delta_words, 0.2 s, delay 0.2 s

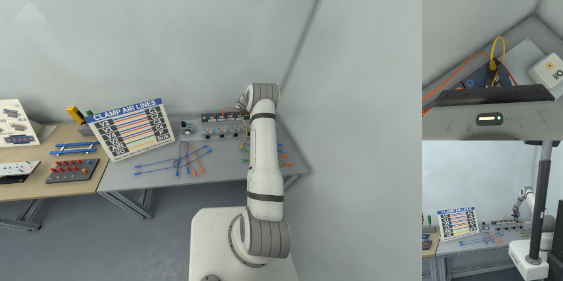R 260 655 853, 30 75 59, 89 0 -45, 26. Base. Camera 755, 0 76 65, 100 0 0

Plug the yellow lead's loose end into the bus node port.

R left 24 up 49 near 68 tipnear 9 cw 1 tipleft 5 open 3 B500500500
